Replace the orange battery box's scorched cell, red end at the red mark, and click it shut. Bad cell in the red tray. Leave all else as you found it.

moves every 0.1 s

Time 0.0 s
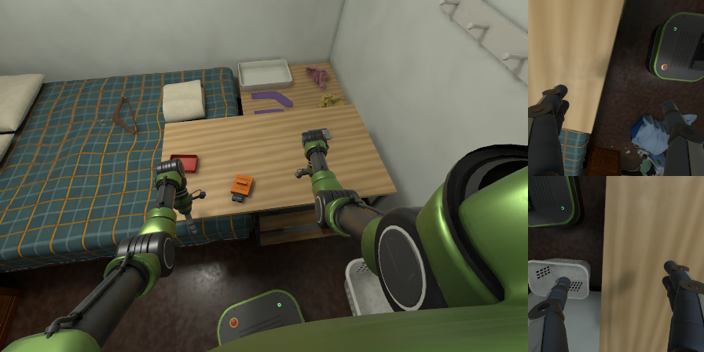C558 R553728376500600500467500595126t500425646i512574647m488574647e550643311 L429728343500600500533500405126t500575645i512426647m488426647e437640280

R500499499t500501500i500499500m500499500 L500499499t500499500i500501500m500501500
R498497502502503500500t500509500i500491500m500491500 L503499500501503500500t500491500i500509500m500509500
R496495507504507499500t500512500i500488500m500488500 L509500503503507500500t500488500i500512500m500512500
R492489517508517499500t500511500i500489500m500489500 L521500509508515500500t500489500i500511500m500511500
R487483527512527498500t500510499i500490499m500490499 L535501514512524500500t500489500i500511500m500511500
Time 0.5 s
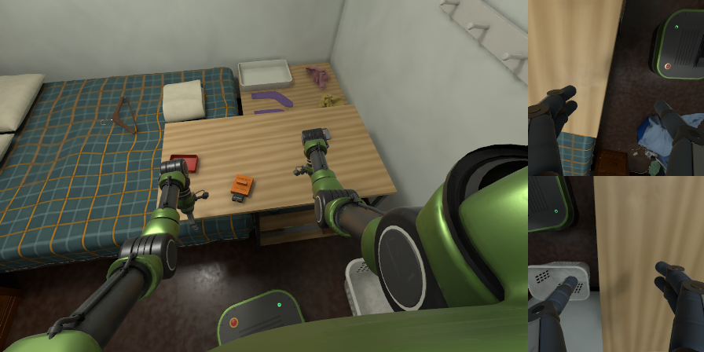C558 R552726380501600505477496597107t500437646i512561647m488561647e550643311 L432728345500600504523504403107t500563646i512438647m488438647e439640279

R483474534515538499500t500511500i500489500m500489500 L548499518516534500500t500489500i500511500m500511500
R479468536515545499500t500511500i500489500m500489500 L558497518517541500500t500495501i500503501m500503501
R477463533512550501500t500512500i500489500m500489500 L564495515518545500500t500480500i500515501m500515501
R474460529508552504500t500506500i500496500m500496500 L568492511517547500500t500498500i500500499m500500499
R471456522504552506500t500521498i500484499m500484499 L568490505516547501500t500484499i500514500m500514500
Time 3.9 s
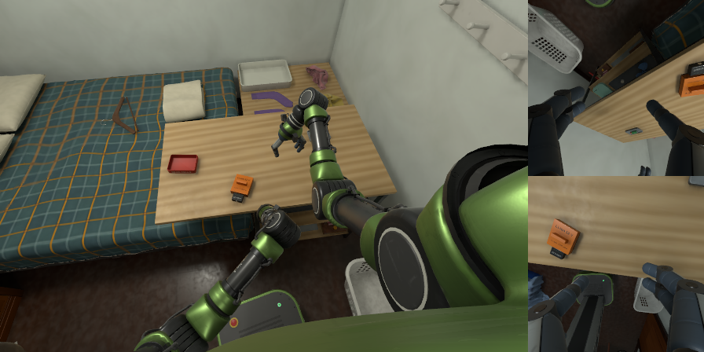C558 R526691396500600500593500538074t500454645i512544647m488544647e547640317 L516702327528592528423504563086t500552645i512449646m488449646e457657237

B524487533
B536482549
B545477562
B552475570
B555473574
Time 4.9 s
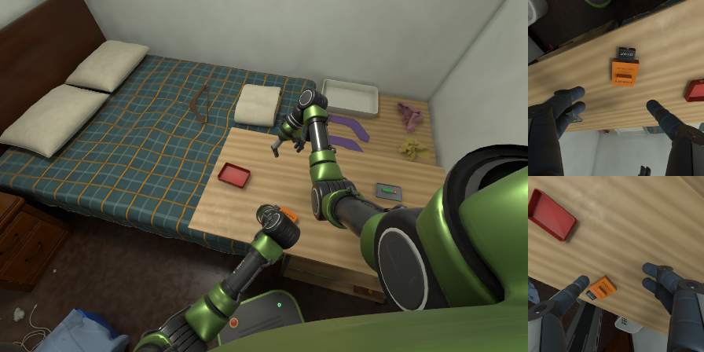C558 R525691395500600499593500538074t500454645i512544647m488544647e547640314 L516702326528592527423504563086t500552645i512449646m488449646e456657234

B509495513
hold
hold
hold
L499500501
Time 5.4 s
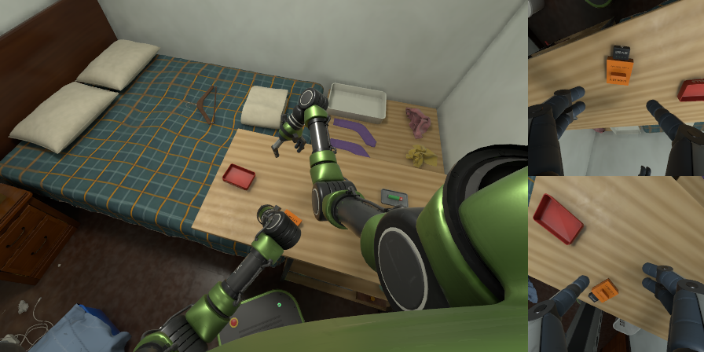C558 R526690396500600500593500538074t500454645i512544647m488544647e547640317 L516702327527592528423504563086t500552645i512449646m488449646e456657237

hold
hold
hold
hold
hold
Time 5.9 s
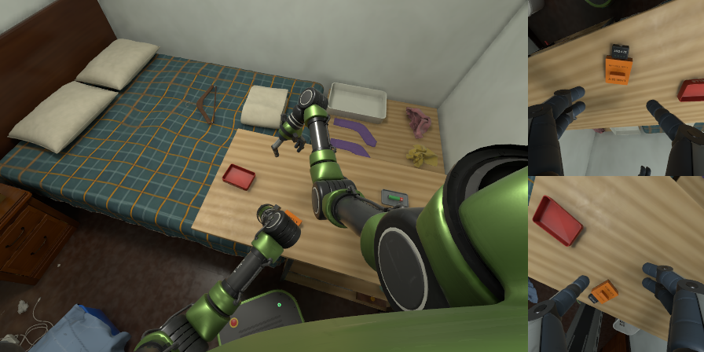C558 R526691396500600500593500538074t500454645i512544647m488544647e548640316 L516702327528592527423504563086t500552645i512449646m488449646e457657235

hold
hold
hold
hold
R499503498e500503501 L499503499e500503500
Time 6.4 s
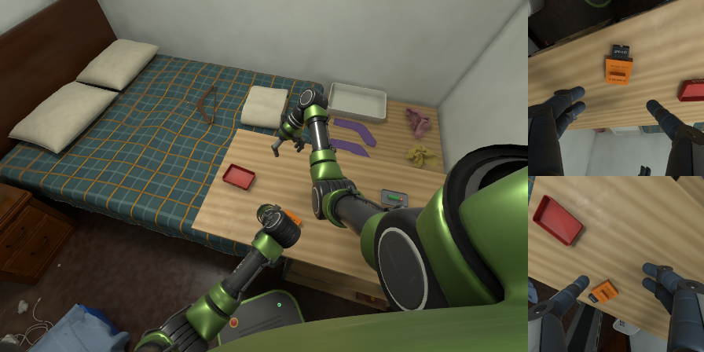C558 R526691396500600500593500538074t500454645i512544647m488544647e547640316 L516702327528592528423504563086t500552645i512449646m488449646e457657236

R500508498e500509501 L500509498e500509500
R500516497e500517501 L499517498e500518500
R500524498e500523501 L500524498e500524500
R499531499e500526501 L499531499e500527500
R499532499e500527501 L499532499e500528500
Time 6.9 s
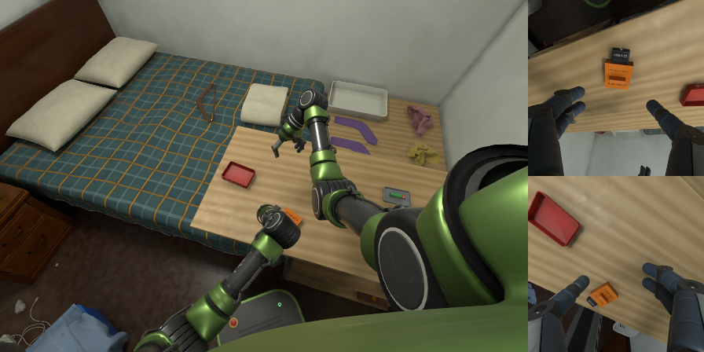C558 R526692396500600500593500538074t500454645i512544647m488544647e548640316 L516703327528592528423504563086t500552645i512449646m488449646e456657236

R499530499e500527501 L499531499e500528500
R499527499e500527501 L499528499e500528501
R499526499e500527501 L500527498e501528501
R499526499e500527501 L500526498e501528501
R500527499e500527501 L500528498e501528501
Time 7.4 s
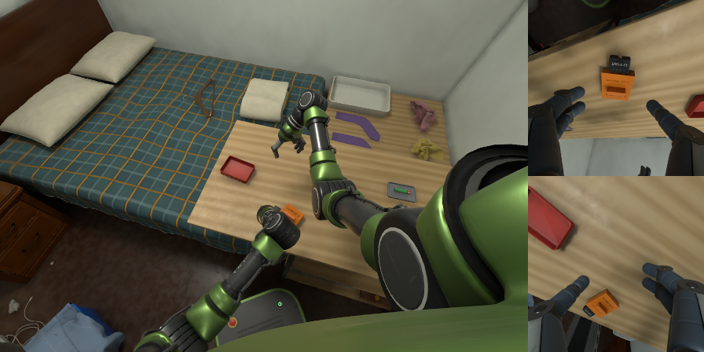C558 R526692396500600500593500538074t500454645i512544647m488544647e547640316 L516704327528592528423504563086t500552645i512449646m488449646e456657236

R500527499e500527501 L499527499e500528501
R500527499e500527501 L499527499e500528501
R499527498e500527501 L499527499e500528501
R499526498e500527501 L500526499e500528501
R499524498e500527501 L500525499e501528501
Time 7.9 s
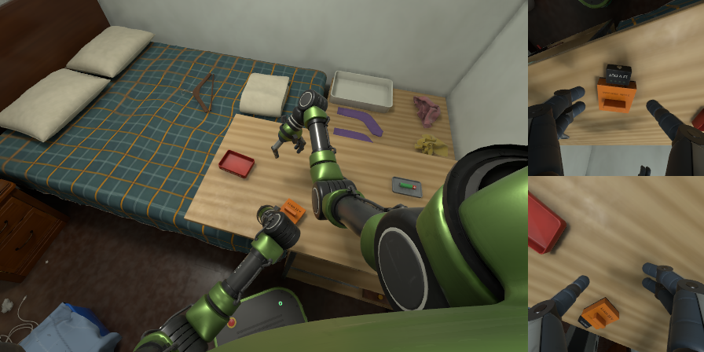C558 R526693396500600500593500538074t500454645i512544647m488544647e547640316 L516704327528592528423504563086t500552645i512449646m488449646e456657236

R499520499e500527502 L500521499e501528501
R500514499e500521502 L499515499e501522501
hold
hold
hold
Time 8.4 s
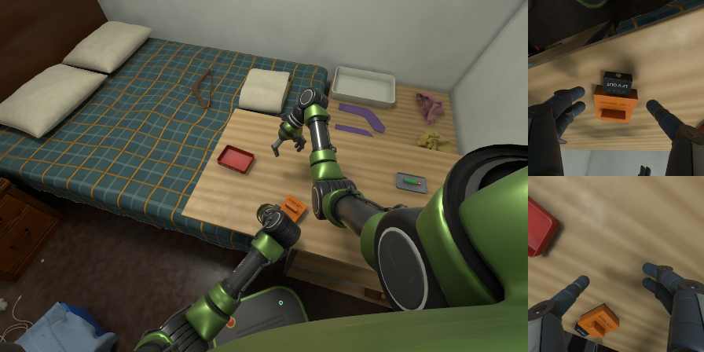C558 R526690396500600500593500538074t500454645i512544647m488544647e548640316 L516701327528592528423504563086t500552645i512449646m488449646e456657236

hold
Rt500507500i500493500m500493500 L500506499t500495500i500505500m500505500
R499500499t500513500i500488500m500488500 L500513500
Ri500488500m500488500 L501522501t500495500i500505500m500505500
Rt500504500i500497500m500497500 L501528501t500495500i500505500m500505500
Rt500517496i500486497m500486497 L501527501t500495500i500505500m500505500
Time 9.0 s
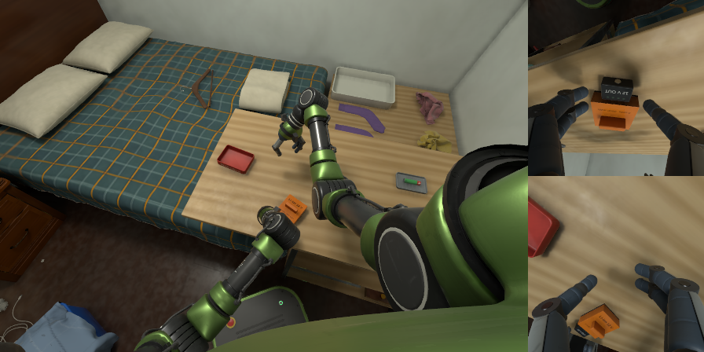C558 R526691396500600500593500538052t500465645i512534647m488534647e547640317 L516707327528592527423504563075t500547645i512455646m488455646e457657236

Rt500503500i500497500m500497500 L501522500t500495500i500505500m500505500
Rt500519495i500485497m500485497 L501513500t500495500i500505500m500505500
Rt500496502i500502501m500502501 Lt500495500i500505500m500505500
Lt500495500i500505500m500505500
Lt500495500i500505500m500505500
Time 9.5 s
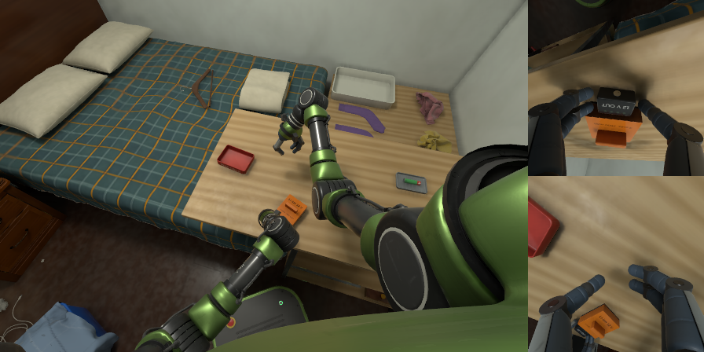C558 R526691396500600500593500538036t500473645i512527646m488527646e547640317 L517713328528592528423504563060t500539645i512462646m488462646e457657237

Lt500495500i500505500m500505500
Lt500495500i500505500m500505500
Lt500495500i500505500m500505500
Lt500495500i500505500m500505500
Lt500495500i500505500m500505500
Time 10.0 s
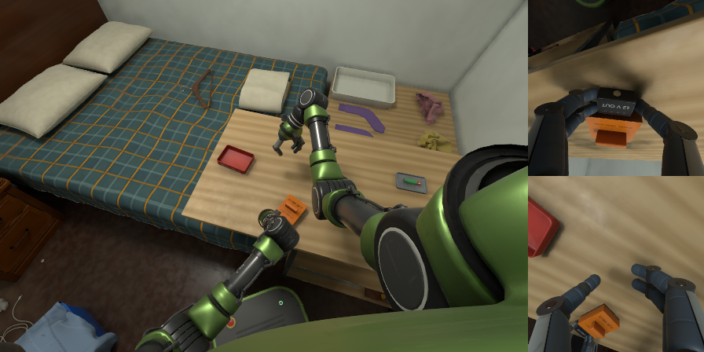C558 R526691396500600500593500538043t500469646i512529646m488529646e547640317 L517713328528592528423504563047t500532646i512469647m488468647e457657237

Lt500493498i500505499m500505499
Lt500477492i500518495m500518495
Lt500463483i500529490m500529490
Lt500459480i500533488m500534488
Li500534487m500535487
L499495499i500535487
L499488499
L491484504501503500500
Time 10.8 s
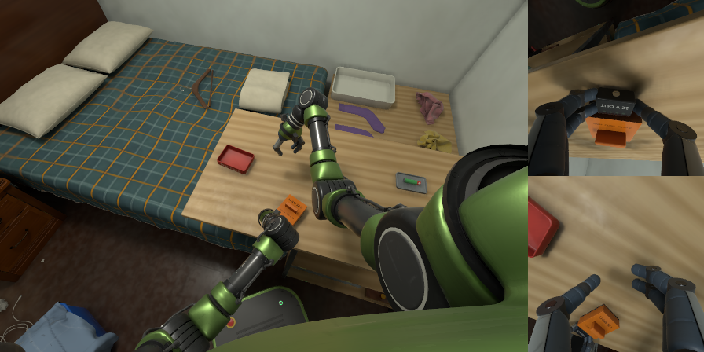C558 R526691396500600500593500538043t500469646i512529646m488529646e547640317 L516712328528592527423504563043t500529644i512469646m488469646e457657237

L476485512501507500500
L459490521501511500500
L446494528501514500500
L439496531501516500500
L436498532501517500500i500536486m500530489
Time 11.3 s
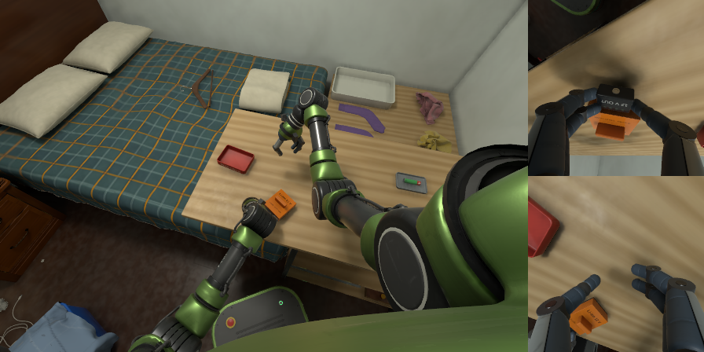C558 R526691396500600500593500538043t500469646i512529646m488529646e547640317 L502709336532592523433504574041t500528644i512468647m488472646e452657235

R497500496 L435498533501517500500
R491501491 L436499534501517500500
R479503482 L436499534501517501500
R465505472 L436499533501517501500
R454508463 L444502528501515501500t500463483i500537486
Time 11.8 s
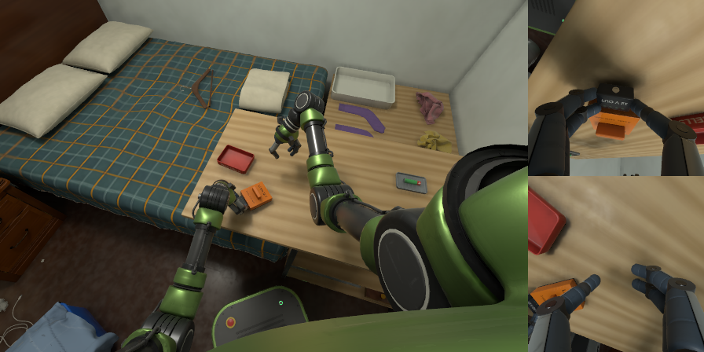C558 R520692392500600500593500538043t500469646i512529646m488529646e546643312 L476709350537592515453505588040t500528643i512468647m488472646e449657240

R447509457 L459509520501511501500
R444510454 L476515511
R443510453 L489517504501503501500
R444510454 L496516500
R445511456 L498518498
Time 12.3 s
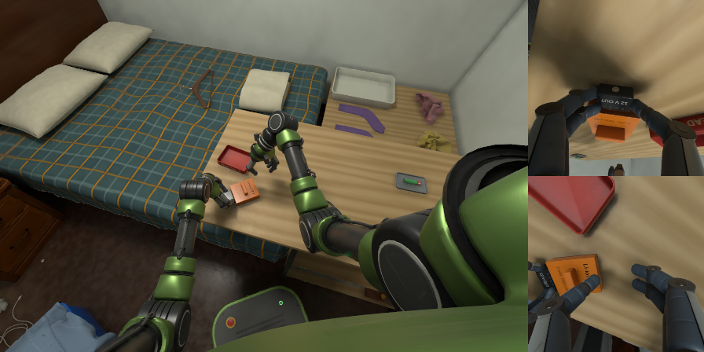C558 R498696374500600500593500538043t500469646i512529646m488529646e540650299 L466712356539591511463504593041t500528644i512468647m488471645e447656247

R452510462 L498519498t500462481i500535487
R462508471 L498519497
R476505482
hold
R495501498
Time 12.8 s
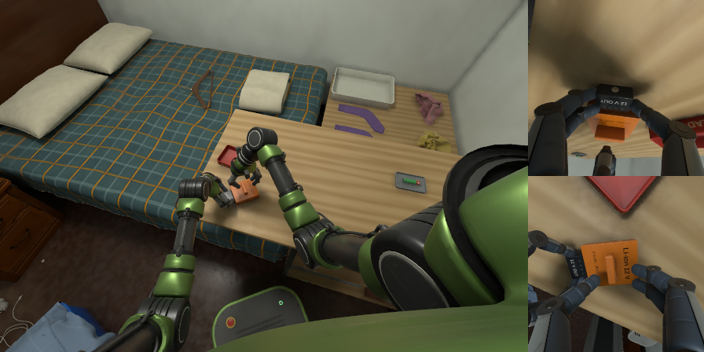C558 R484699364500600500593500538043t500469646i512529646m488529646e536652293 L465712358541591511463506593041t500527643i512467646m488470644e447655250

hold
hold
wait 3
R499501503
R499501504
hold
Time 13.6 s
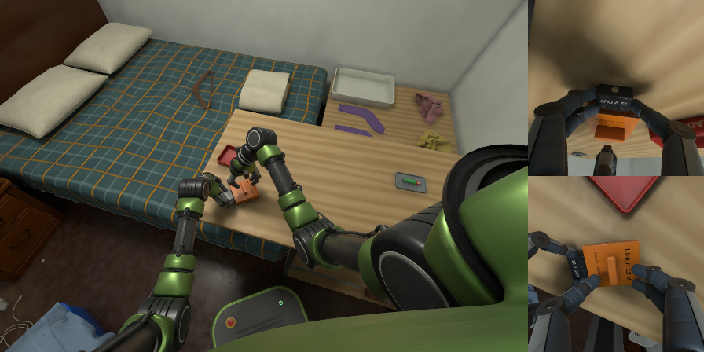C558 R484699364500600500593500538043t500469646i512529646m488529646e536652293 L465712358541591511463506593041t500527643i512467646m488470644e447655250

hold
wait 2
R498505500t500505500i500496500m500496500
R496510499
R495515498t500505500i500496500m500496500
R495518498t500505500i500496500m500496500
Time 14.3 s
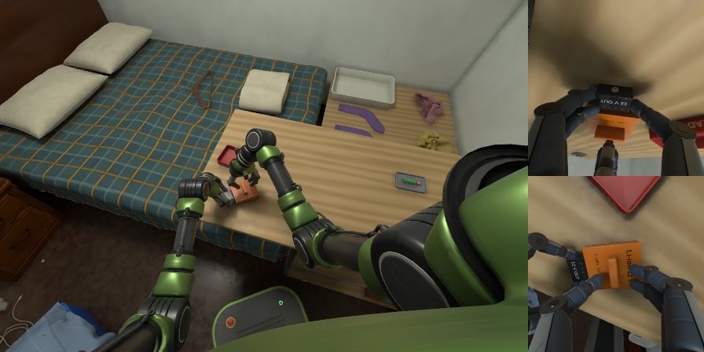C558 R483701364500600500593500538035t500474646i512526646m488526646e536652293 L465712358540591511463506593041t500527643i512467646m488470644e447655250

R496517499t500505500i500496500m500496500
R498515500t500505500i500496500m500496500
R499510500t500505500i500496500m500496500
Rt500505500i500496500m500496500
Rt500505500i500496500m500496500
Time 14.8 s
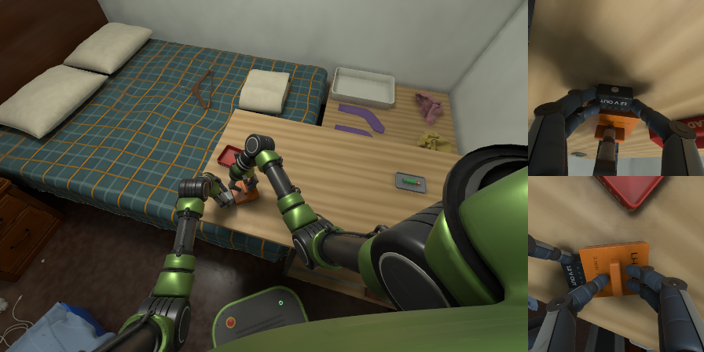C558 R482706363500600500593500538022t500481646i512521646m488521646e536652293 L465712358540591511463506593041t500527643i512467646m488470644e447655250

Rt500505500i500496500m500496500
Rt500505500i500496500m500496500
Rt500505500i500496500m500496500
Rt500501500i500496501m500496501
R499500501500500499500t500499499i500496500m500496500
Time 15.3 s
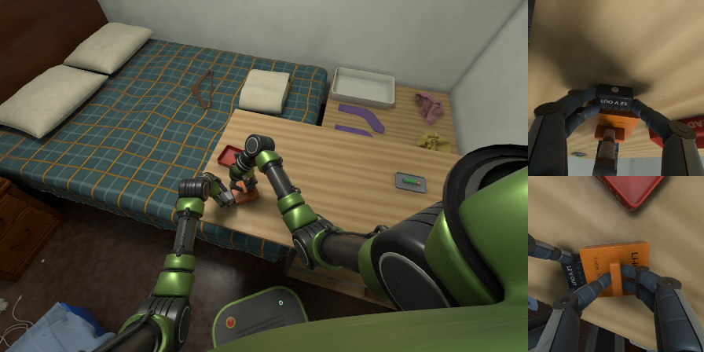C558 R482706363500600500593500538012t500486646i512515647m488515647e536652293 L465712358541591511463506593041t500527643i512467646m488470644e447655250

Ri500495500m500498500
Rt500517493i500490496m500490496
Rt500531483i500479490m500479490
Rt500540473i500471483m500470483
Rt500537474i500470483
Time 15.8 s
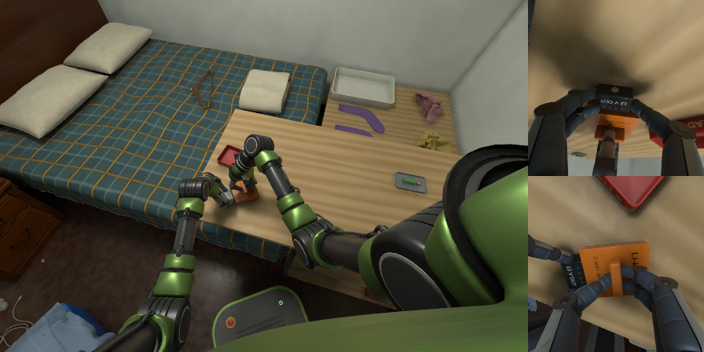C558 R482707363501600500593499538007t500489644i512513646m488513646e536652293 L465712358541591511463506593041t500527643i512467646m488470644e447655250

R500498501
R500496501i500470483
R500494501500499501500
R500493502
R500491502
R500493501
R501494501
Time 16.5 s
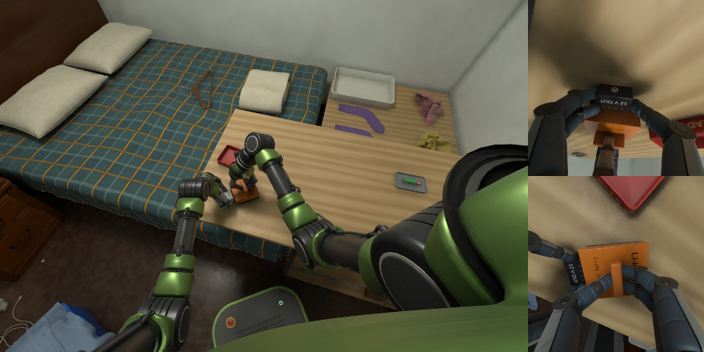C558 R482704363500600500592500538007t500489644i512513646m488513646e536652293 L465712358540591511463506593041t500527643i512467646m488470644e447655250

R502495502t500535476i500469482m500470483
R502495502
R502496502
hold
hold
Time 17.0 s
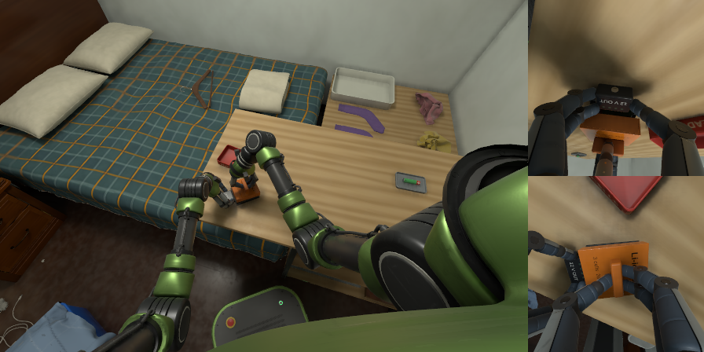C558 R483702364500600500592500538007t500489644i512513646m488513646e536652293 L465712358540591511463506593041t500527643i512467646m488470644e447655250

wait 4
R500501500
Rt500534477i500469481m500469482
hold
hold
R499495501
R502490503
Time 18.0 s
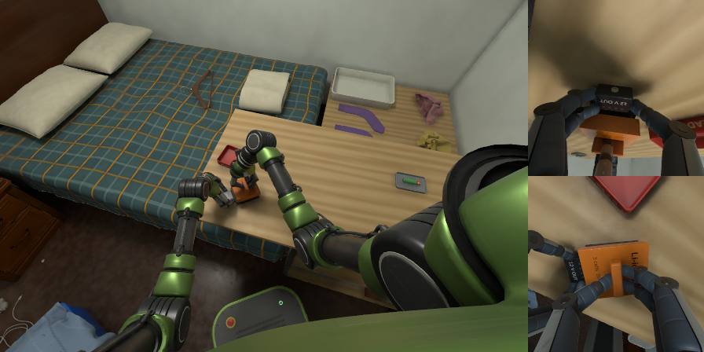C558 R483702364500600500592500538007t500489644i512513646m488513646e536652293 L465712358541591510463506593041t500527643i512467646m488470644e447655250

R516490510
R532494519
R545498526
R551499529
R553500530
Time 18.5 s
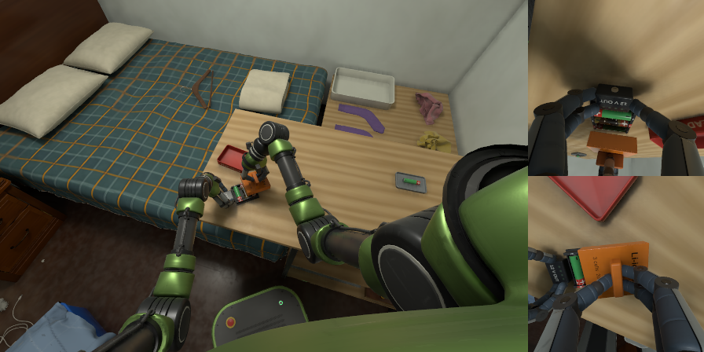C558 R496699371499600500592501538007t500489644i512513646m488513646e539651296 L465712358540591510463506593041t500527643i512467646m488470644e447655250

R551502529
R540511523
R526521515
R513526507
R505524503t500534478i500468481
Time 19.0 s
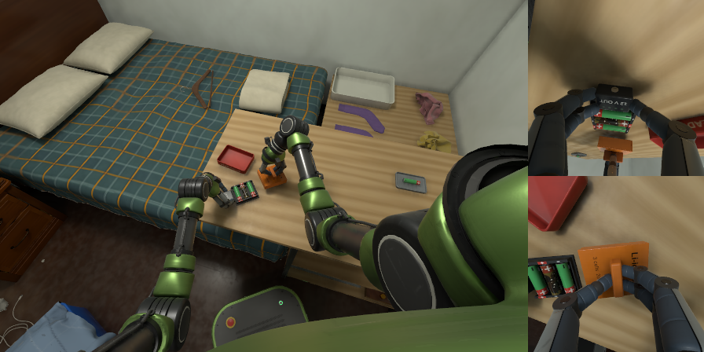C558 R511704379499600500592501539007t500489644i512513646m488513646e543649302 L465712357540591510463506593041t500527643i512467646m488470644e447655250

R501516501
hold
hold
hold
Rt500527485i500475487m500476488
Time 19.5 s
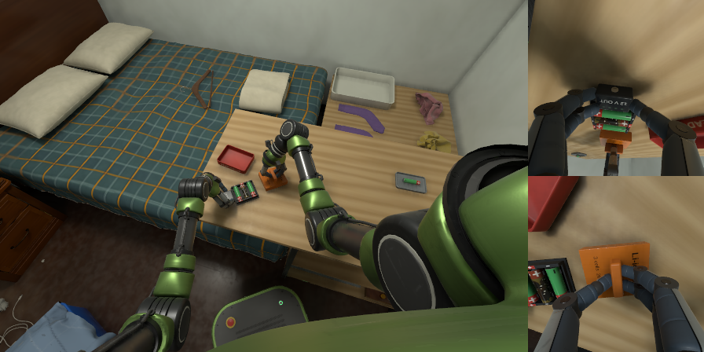C558 R511708379500600500592500539007t500489644i512513646m488513646e543649302 L465712358540591511463506593041t500527643i512467646m488470644e447655250

Rt500510496i500491497m500491497
Rt500499500i500501500m500501500
Rt500498499i500502500m500502500
Rt500498500i500503500m500503500
Rt500498500i500503500m500503500
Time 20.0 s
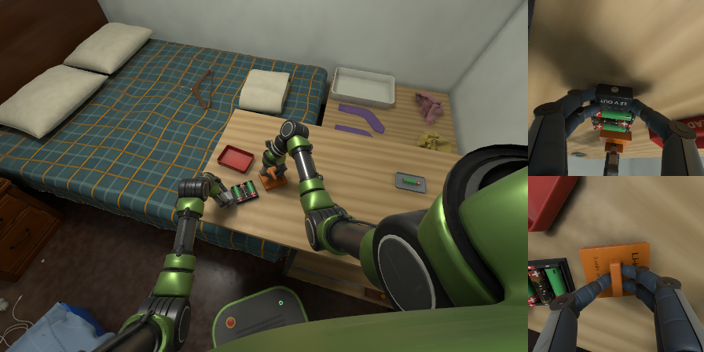C558 R511708379500600500592500538014t500485644i512516646m488516646e543649302 L465712357540591510463506593041t500527643i512467646m488470644e447655250

hold
R499501501t500499500i500501500m500501500
Rt500497500i500501500
Rt500497501m500501500
R499499501t500497501
R499494500t500498501
R498486499500501500500
R492480492498507504500t500499500
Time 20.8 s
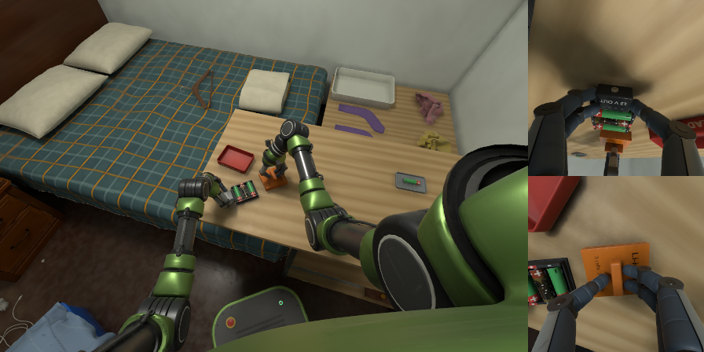C558 R511706379500600500592500538020t500481645i512518647m488518646e543649302 L465712357540591510463506593041t500527643i512467646m488470644e447655250

R484477483497514509500
R474481470496524517500
R465487458496532523500
R458492451497538528500
R455494448499540530500
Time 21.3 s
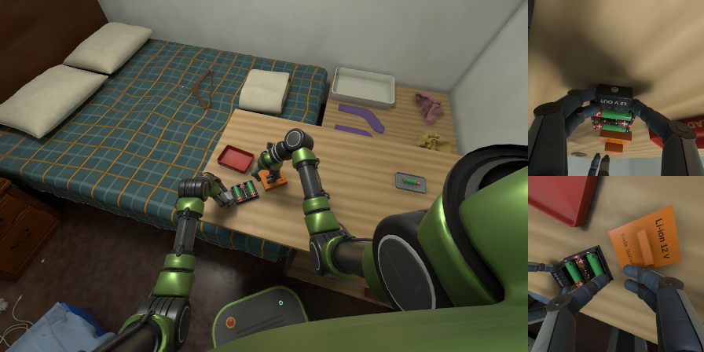C558 R500699367477597500597523506021t500481645i512518647m488518646e546656284 L465712357541591510463506593041t500527643i512467646m488470644e447655250

R458496451502538528500
R463500456504533524500
R475507470504523517500
R486513483503514510500
R495513494
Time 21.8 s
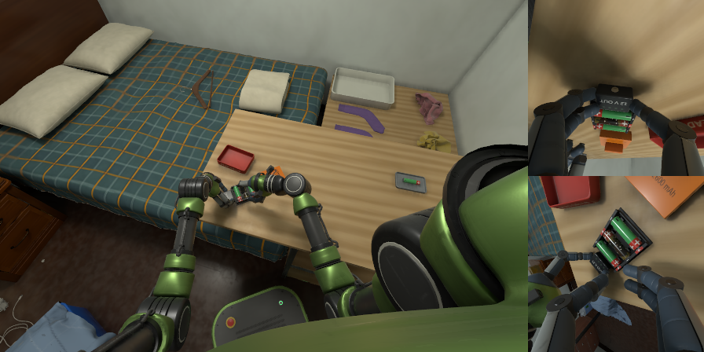C558 R487699352452586518581551470021t500481645i512518647m488518646e553658255 L465712358540591511463506593041t500527643i512467646m488470644e447655250

hold
hold
hold
hold
R497506501t500501500i500499500 L499515496
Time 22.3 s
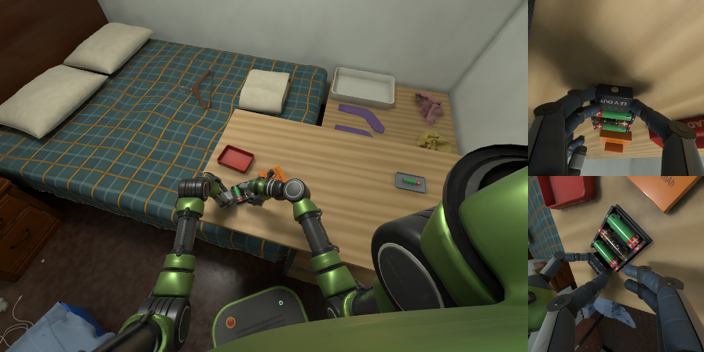C558 R486701351451585520579552469021t500481645i512518647m488518646e553658253 L465712358540591511463506593041t500527643i512467646m488470644e447655250

R495511502t500511496i500492497m500492497 L499512496
R493517502t500503500i500497500m500497500
R492520502499500500500t500509497i500493498m500493498
R494518501t500520489i500483493m500484493
R496515500t500501500i500499500m500499500
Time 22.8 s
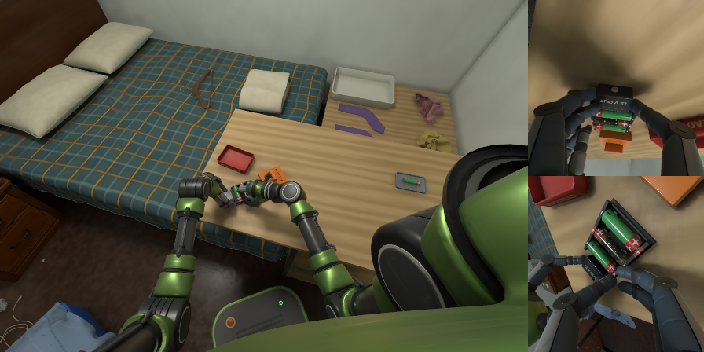C558 R484708351451585519579552468000t500497639i512506643m488507642e553658255 L465712357540591510463506593041t500527643i512467646m488470644e447655249

R499509500t500509496i500492497m500492497
Rt500488506i500508504m500508504
R500502501i500507503
R499501501
R498501503t500495502m500503502
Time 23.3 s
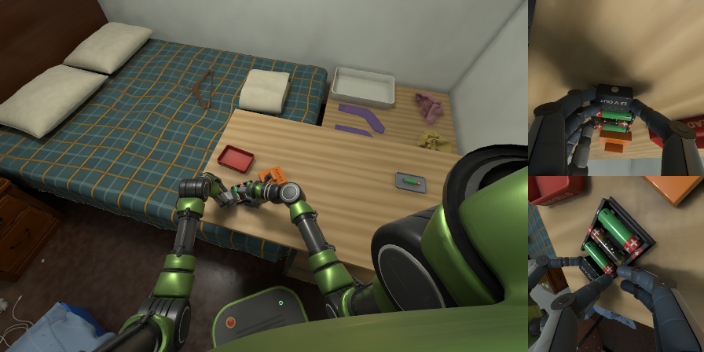C558 R484709352451585519579552468009t500486645i512510645m488513646e553658255 L465712357540591511463506593041t500527643i512467646m488470644e447655249

R496501507i500506502
R494501511
R493502514i500506503
R492502515i500506503 L499512496
R493503515
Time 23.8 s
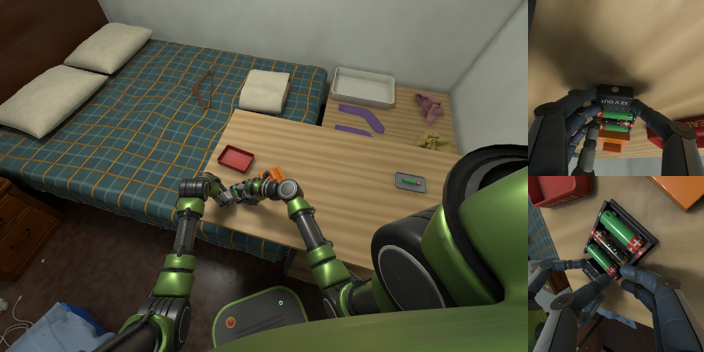C558 R482708355452586518579552468012t500485645i512515645m488514647e552658259 L465712358540591512461505592041t500528643i512468646m488472644e447655250

R494504513i500504503
hold
R497505509i500502503
hold
Ri500501503
hold
Ri500500503
R497505509
Ri500500503
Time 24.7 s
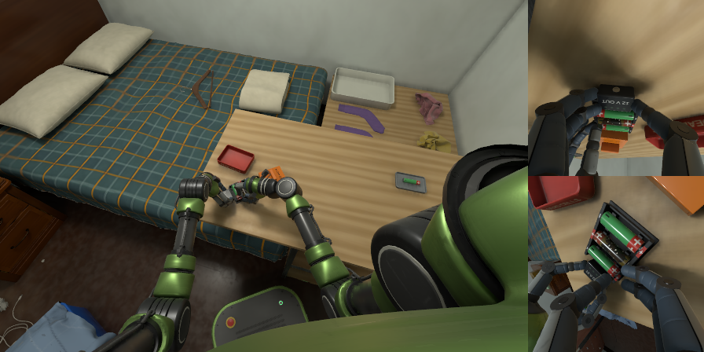C558 R482708356452586518579551467013t500485645i512516646m488514647e552658260 L464712359539591513459505591041t500529643i512469646m488473644e447655250

R496503510
R496502509i500499503
R496501509
R497500509i500497502
R497500509502499501500i500496501
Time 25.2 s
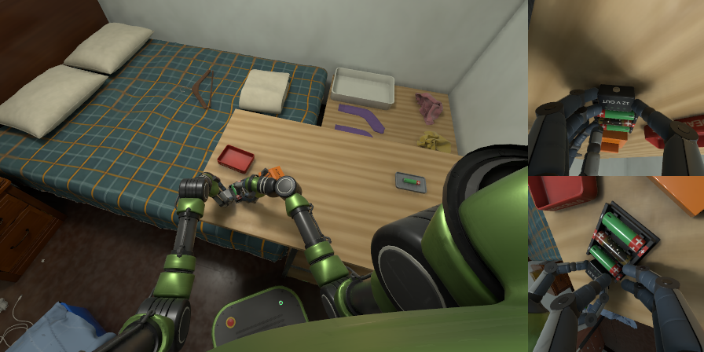C558 R481707356452586518579551467014t500485645i512518649m488514647e551658261 L464712359539591513459505591041t500529643i512469646m488473644e447655250

R497500509i500495500
R498500508i500493499
R498500508i500492498
R499500508i500490497
R499499508i500489496
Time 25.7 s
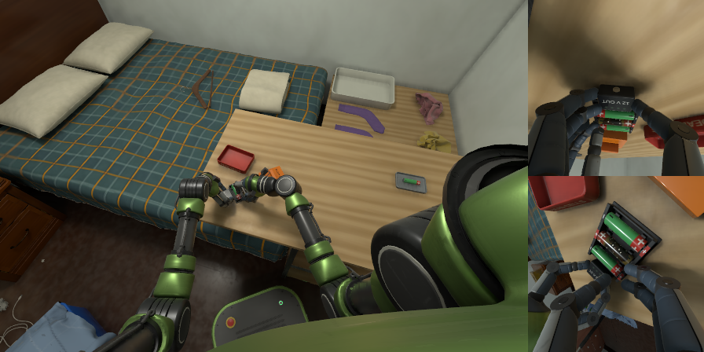C558 R481707356452586518579551467015t500485645i512520649m488514647e551658261 L464712358539591513459505591041t500529643i512469646m488473644e447655249

Ri500487496
R499498508i500486495
Ri500485495
R500497508i500484494
R500496508i500483493
Ri500482493
R499495507i500481492
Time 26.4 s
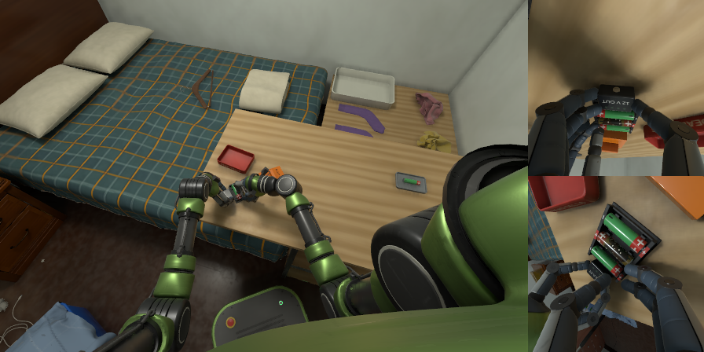C558 R481707357452586517579551467015t500485645i512520649m488514647e551658261 L464712358539591513459505591041t500529643i512469646m488473644e447655249

R499495507i500480492
Ri500479491
R499495507i500477491
Ri500477490
Ri500476490
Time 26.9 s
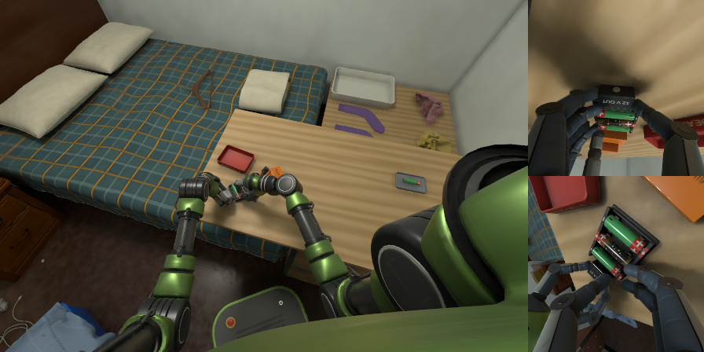C558 R482706357452586518579551467015t500485645i512519648m488514647e551658261 L464712358539591513459505591041t500530643i512469646m488474644e447655249

Ri500478491
Ri500506503
Ri500514507
Ri500514507
hold
